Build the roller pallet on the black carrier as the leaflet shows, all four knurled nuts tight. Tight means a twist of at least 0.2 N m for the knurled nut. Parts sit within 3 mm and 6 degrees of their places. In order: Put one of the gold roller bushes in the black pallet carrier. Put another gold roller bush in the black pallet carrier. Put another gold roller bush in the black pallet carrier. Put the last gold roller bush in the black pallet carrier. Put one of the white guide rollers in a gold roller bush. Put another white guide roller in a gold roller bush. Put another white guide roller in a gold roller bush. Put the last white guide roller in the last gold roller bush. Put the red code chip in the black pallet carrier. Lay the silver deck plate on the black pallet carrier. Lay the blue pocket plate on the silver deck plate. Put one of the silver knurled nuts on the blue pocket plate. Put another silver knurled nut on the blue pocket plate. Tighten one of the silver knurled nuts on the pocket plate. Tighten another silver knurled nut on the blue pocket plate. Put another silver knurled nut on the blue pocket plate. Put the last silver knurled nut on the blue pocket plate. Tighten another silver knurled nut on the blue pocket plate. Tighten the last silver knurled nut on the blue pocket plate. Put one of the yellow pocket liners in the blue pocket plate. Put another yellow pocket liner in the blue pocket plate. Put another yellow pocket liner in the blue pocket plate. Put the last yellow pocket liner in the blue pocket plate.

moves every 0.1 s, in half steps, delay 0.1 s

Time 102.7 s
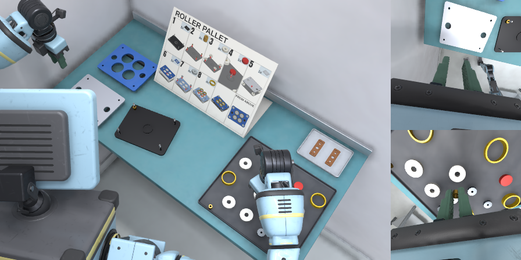C560 R541788362500600500584500554011e540748287 L384747456500600500579500439026e333716403

R404500550
R406500551
R406500551
R405500553e497478578
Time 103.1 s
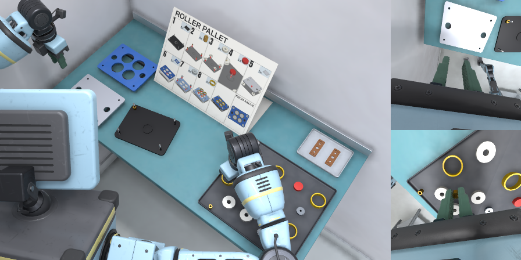C560 R523788372500600500584500554011e542746297 L384747456500600500579500439026e333716403

R405500553e492474582
R406500551
R406500551498500500500
R405498553
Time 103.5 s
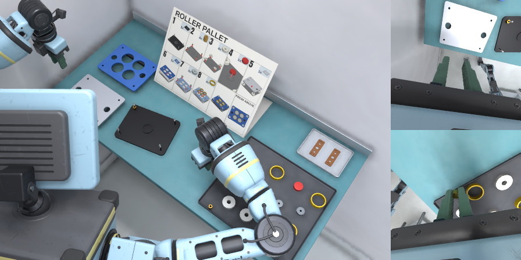C560 R503788384500600500584500554011e540741315 L384747456500600500579500439026e333717403

R405500553e468478594
R406500551e463478589
R405500553e457482589
R408502551e449484587
